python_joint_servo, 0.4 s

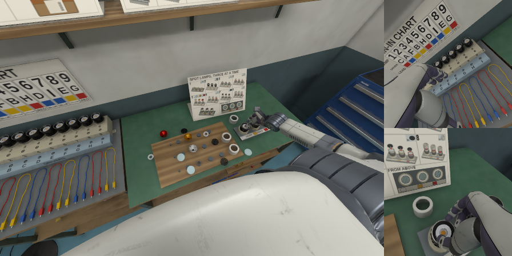R joints -30 62 6 97 34 -33 80, 441 -536 102, 29 31 -91, 65 -76 -6, 16, tips 15 25 124, 15 69 125, 6 43 74, -10 40 66, -21 39 60. L joints -14 64 43 122 71 -90 13, 412 470 400, 0 0 -100, -100 0 0, 96, tips 15 12 123, 21 -106 124, 4 -106 125, -13 -107 122, -28 -104 102. Torso joints 846. Base. Head -22 55. Camera 117 -27 746, 53 -21 -82, -37 -93 0
right.servo_j([-0.516, 1.089, 0.106, 1.694, 0.602, -0.582, 1.397])
right.gripper.move(0.016)
right.move_thumb(0.015, 0.025, 0.124)
right.move_index(0.015, 0.069, 0.125)
right.move_middle(0.006, 0.043, 0.074)
right.move_ring(-0.010, 0.040, 0.066)
right.move_little(-0.021, 0.039, 0.060)
left.servo_j([-0.236, 1.115, 0.756, 2.129, 1.238, -1.575, 0.220])
left.gripper.move(0.096)
left.move_thumb(0.015, 0.012, 0.123)
left.move_index(0.021, -0.106, 0.124)
left.move_middle(0.004, -0.106, 0.125)
left.move_ring(-0.013, -0.107, 0.122)
left.move_little(-0.028, -0.104, 0.102)
torso.move(0.846)
base.move(0.000, 0.000, 0.000)
head.move(-0.383, 0.960)

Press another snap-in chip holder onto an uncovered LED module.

right.servo_j([-0.466, 1.030, 0.066, 1.826, 0.499, -0.697, 1.417])
right.gripper.move(0.011)
right.move_thumb(0.015, 0.030, 0.124)
right.move_index(0.015, 0.066, 0.125)
right.move_middle(0.006, 0.044, 0.074)
right.move_ring(-0.010, 0.040, 0.065)
right.move_little(-0.021, 0.039, 0.059)
left.servo_j([-0.236, 1.115, 0.755, 2.128, 1.238, -1.574, 0.220])
head.move(-0.382, 0.959)
